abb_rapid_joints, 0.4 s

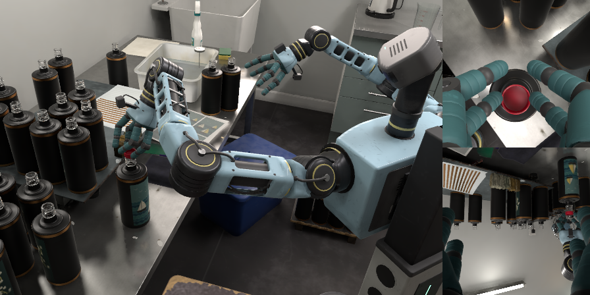R joints 91 21 -65 87 98 -60 -100, 525 104 325, 22 80 -56, -96 26 0, 112, tips 19 -66 131, 19 66 131, -19 66 131, -19 -66 131. L joints 147 76 -131 95 68 -114 -168, 410 568 258, -7 56 -82, 99 13 0, 17, tips 19 18 130, 19 -15 129, -19 -22 131, -19 22 131. Torso joints 564. Camera -479 790 885, 72 -41 -57, -47 -88 5
T_ROB_R: MoveAbsJ [90.9,21.5,-64.8,87.0,98.1,-60.0,-99.7], vmax, fine, tool0;
T_ROB_R: g_MoveTo 111.7;
T_ROB_R: Set_thumb [18.8,-66.2,130.8];
T_ROB_R: Set_index [18.6,66.3,131.2];
T_ROB_R: Set_middle [-18.6,66.0,130.9];
T_ROB_R: Set_ring [-18.6,-66.2,131.1];
T_ROB_L: MoveAbsJ [146.6,76.4,-130.7,95.4,68.0,-114.1,-168.2], vmax, fine, tool0;
T_ROB_L: g_MoveTo 16.9;
T_ROB_L: Set_thumb [18.6,17.7,130.2];
T_ROB_L: Set_index [18.6,-15.4,129.2];
T_ROB_L: Set_middle [-18.6,-22.2,131.0];
T_ROB_L: Set_ring [-18.6,21.7,130.9];
Set_torso [563.7];

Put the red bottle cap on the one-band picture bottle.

T_ROB_R: MoveAbsJ [90.8,21.5,-64.8,87.0,98.0,-59.9,-99.7], vmax, fine, tool0;
T_ROB_R: Set_ring [-18.6,-66.2,131.2];
T_ROB_L: MoveAbsJ [143.4,77.2,-127.3,95.6,67.0,-114.5,-168.3], vmax, fine, tool0;
T_ROB_L: g_MoveTo 18.2;
T_ROB_L: Set_thumb [18.7,18.7,130.2];
T_ROB_L: Set_index [18.6,-16.4,130.2];
T_ROB_L: Set_middle [-18.6,-17.2,130.0];
T_ROB_L: Set_ring [-18.6,16.8,129.9];
